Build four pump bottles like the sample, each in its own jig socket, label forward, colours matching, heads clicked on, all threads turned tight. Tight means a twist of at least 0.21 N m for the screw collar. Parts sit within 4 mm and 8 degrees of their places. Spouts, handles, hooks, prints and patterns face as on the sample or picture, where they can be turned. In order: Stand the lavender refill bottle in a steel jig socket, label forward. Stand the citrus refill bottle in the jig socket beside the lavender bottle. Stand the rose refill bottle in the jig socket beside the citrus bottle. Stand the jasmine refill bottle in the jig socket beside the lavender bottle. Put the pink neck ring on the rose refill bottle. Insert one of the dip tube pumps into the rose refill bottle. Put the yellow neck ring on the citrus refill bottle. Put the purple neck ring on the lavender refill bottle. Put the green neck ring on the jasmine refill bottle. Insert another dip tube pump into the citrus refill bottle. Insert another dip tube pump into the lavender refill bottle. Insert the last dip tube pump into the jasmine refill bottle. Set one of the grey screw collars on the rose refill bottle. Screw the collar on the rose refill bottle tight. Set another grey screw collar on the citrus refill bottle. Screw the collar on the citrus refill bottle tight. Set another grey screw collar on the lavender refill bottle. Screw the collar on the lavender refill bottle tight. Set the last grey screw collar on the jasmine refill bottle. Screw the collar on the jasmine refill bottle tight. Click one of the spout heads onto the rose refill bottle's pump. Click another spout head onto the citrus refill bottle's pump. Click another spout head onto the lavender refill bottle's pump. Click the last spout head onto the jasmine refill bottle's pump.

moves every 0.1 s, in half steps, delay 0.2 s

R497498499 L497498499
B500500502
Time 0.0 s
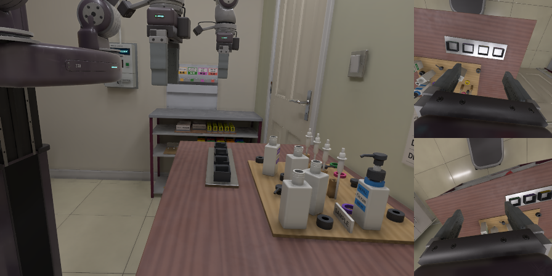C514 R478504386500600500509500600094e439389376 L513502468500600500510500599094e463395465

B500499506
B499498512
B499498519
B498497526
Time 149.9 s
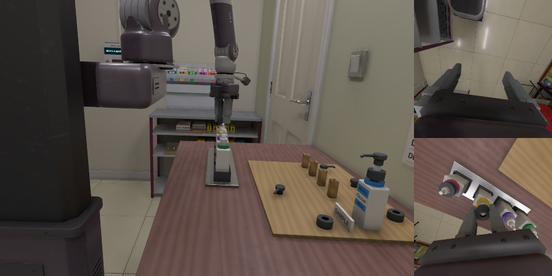C514 R514540469500600499563500422030e497419445 L358509499500600499400500500094e365403450

R499508498
hold
R499500498
hold
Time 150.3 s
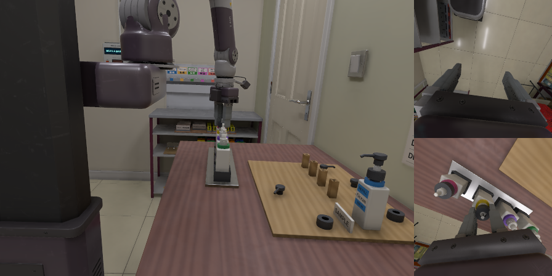C514 R514542468500600499563500422030e498421446 L358509499500600499400500500094e365403450

hold
R499502498500512500500
R499504498500530500500
R499504498500564500500
R499500498500596500500
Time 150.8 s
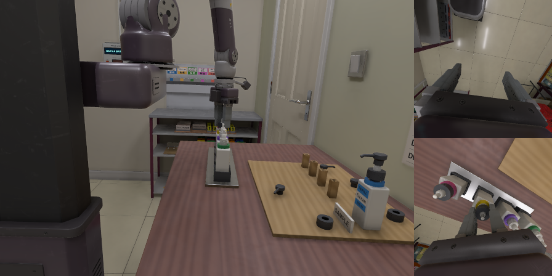C514 R514543469500600500549500413030e498421446 L358509499500600499400500500094e365403450

R497500499500612500500
R497500499500612500500
R499500498500614500500
R499500498500616500500
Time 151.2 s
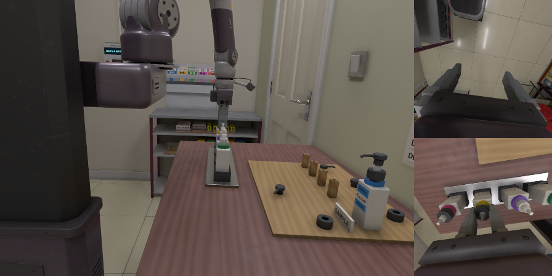C514 R514543469500600500480500402030e498421447 L358509499500600499400500500094e365403450

R499500498500614500500
R499500498500614500500
R499500498500616500500
R499500498500614500500
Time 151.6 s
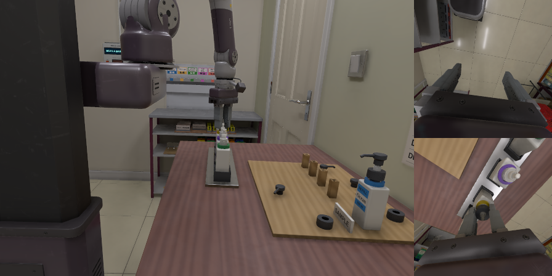C514 R514543469500600499413500451030e498421447 L358509499500600499400500500094e365403450

R499500498500614500500
R499500496500616500500
R499500496500614500500
R499500498500614500500
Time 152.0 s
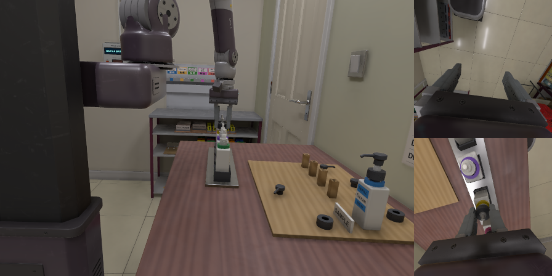C514 R514543469500600500406500534030e498421447 L358509499500600499400500500094e365403450

R499500498500614500500
R497500499500614500500
R497500497500614500500
R499500496500616500500
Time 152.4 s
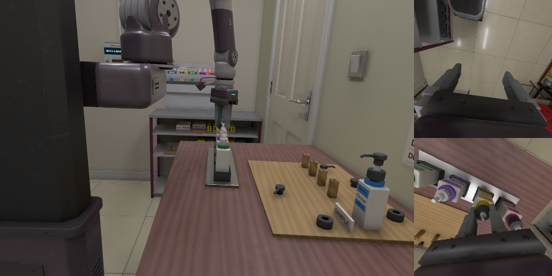C514 R514543469500600500464500593030e498421447 L358509499500600499400500500094e365403450

R499500498500616500500
R499500498500616500500
R499500498500614500500
R499500496500614500500
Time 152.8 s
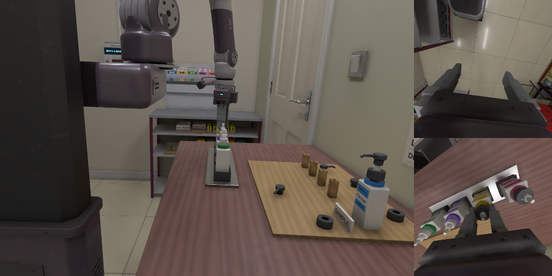C514 R514543469500600500557500582030e498421447 L358509499500600499400500500094e365403450

R499500496500614500500
R499500498500616500500
R499500498500614500500
R499500498500608500500
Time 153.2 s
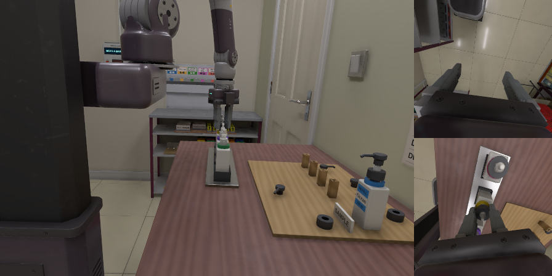C514 R514544469500600500599500510030e498421447 L358509499500600499400500500094e365403450

R499500496500580500500
R497500499500548500510
R497500499500522500500
R499500498
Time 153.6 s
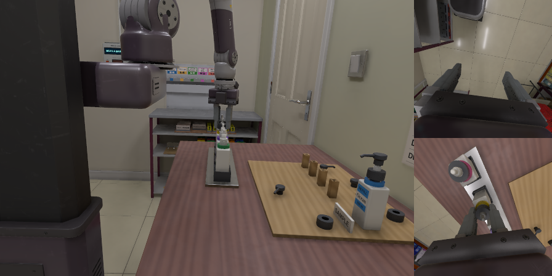C514 R514544469500600500592500462038e498422447 L358509499500600499400500500094e365403450

hold
R499498498500492500500
R499498498500452500500
R499498498500406500500
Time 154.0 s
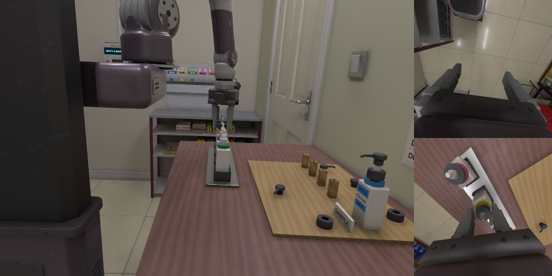C514 R514544469500600500594500465040e498422447 L358509499500600499400500500094e365403450

R499498498500386500500
R499498498500384500500
R499498498500382500500
R499498498500382500500
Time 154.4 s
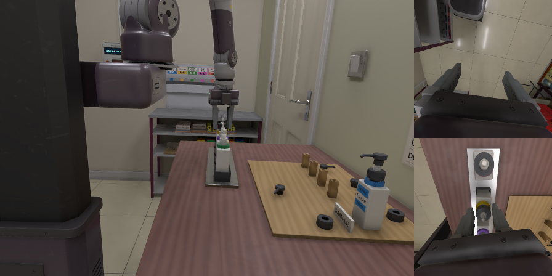C514 R514544468500600500593500536040e498422447 L358509499500600499400500500094e365403450

R499498498500382500500
R499498498500384500500e498504494 Le498500501
R499498498500384500500
R499498498500382500500
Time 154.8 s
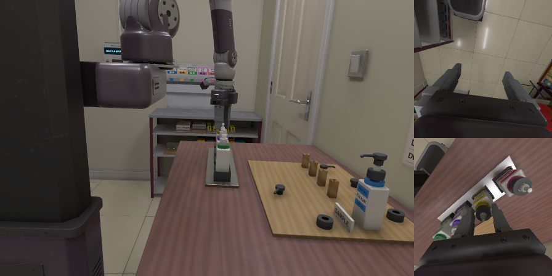C514 R514544469500600500521500598040e498422447 L358509499500600499400500500094e365403450

R499498498498382501500
R499498498498384501500
R499498498500384500500
R499500496500382500500
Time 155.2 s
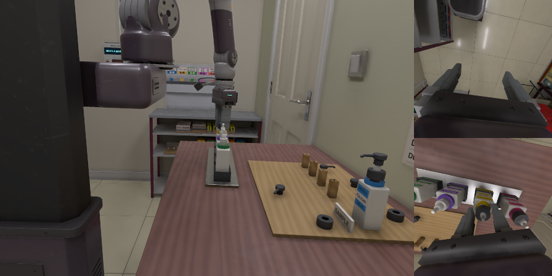C514 R514544469500600500447500585040e498422447 L358509499500600499400500500094e365403450

R499498496500382500500
R499498498500384500500
R499498498500384500500
R499498498500382500500
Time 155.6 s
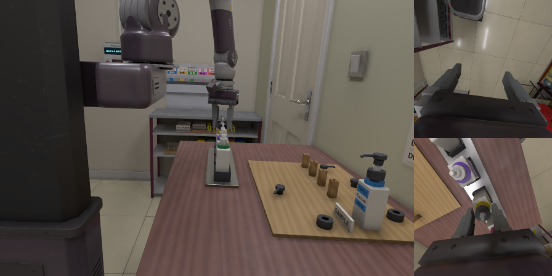C514 R514544469500600500401500513040e498422447 L358509499500600499400500500094e365403450

R499498498500384500500
R499500498500382500500
R499498498500382500500
R499498498500382500500
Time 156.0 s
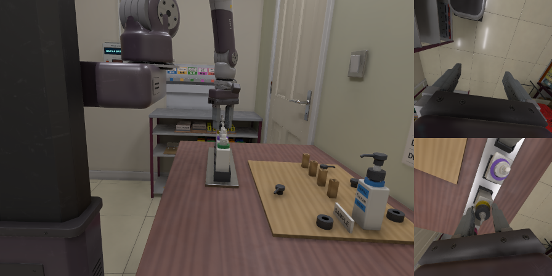C514 R514544469500600500427500432040e498422447 L358509499500600499400500500094e365403450

R499498498500384500500
R499498498500382500500
R499498498502384499500
R499498498502390499500
